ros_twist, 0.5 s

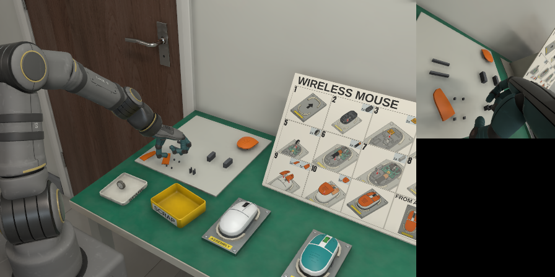R 490 16 48, 0 0 -100, 73 -69 0, 18, tips 13 18 90, 14 61 91, 5 36 62. Base. Camera -257 -627 756, 68 48 -55, 56 -83 -2

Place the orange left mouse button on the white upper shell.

twist: {linear: {x: 0.014, y: 0.047, z: -0.006}, angular: {x: 0.01, y: -0.01, z: -0.39}}
gripper: {position: 0.018}
thumb: {thumb_x: 0.000, thumb_y: 0.000, thumb_z: 0.000}
index: {index_x: 0.000, index_y: 0.000, index_z: 0.000}
middle: {middle_x: 0.000, middle_y: 0.000, middle_z: 0.000}
cmd_vel: {linear: {x: 0.000, y: 0.000}, angular: {z: 0.000}}
